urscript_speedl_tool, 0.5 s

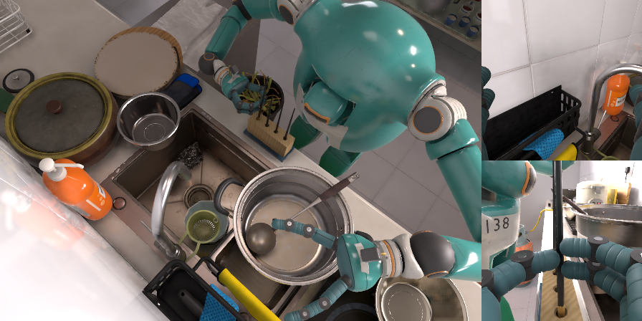R 91 863 584, 69 -5 -72, -72 -6 -69, 0, tips 0 -10 130, 12 7 130, -12 7 131. L 96 577 77, -99 7 -9, -9 3 100, 126, tips 0 75 145, 12 -74 147, -12 -74 147. Base. Camera 1228, 3 91 42, 100 -4 0

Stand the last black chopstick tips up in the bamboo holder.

speedl(in_tool([-0.065, -0.003, -0.004, 0.00, 0.00, 0.00]), a=5) # right
rq_move(255) # right
set_thumb([0.000, 0.000, 0.000]) # right
set_index([0.000, 0.000, 0.000]) # right
set_middle([0.000, 0.000, 0.000]) # right
speedl(in_tool([0.000, 0.000, 0.000, 0.00, 0.00, 0.00]), a=5) # left
rq_move(0) # left
set_thumb([0.000, 0.000, 0.000]) # left
set_index([0.000, 0.000, 0.000]) # left
set_middle([0.000, 0.000, 0.000]) # left
set_base([0.000, 0.000, 0.000])
